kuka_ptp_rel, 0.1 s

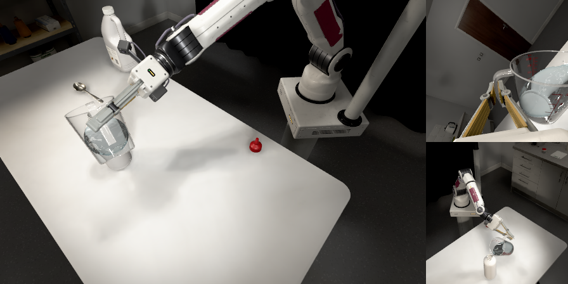R joints -25 35 80 -61 -24 100, 731 439 329, 67 71 -21, 40 -59 -71, 7. Camera 500 797 691, -2 -63 -78, -100 5 -1

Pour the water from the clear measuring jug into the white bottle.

PTP_REL {A1 0.32, A2 -0.01, A3 -0.25, A4 -1.11, A5 -0.37, A6 2.19}
GRIP(0.0)
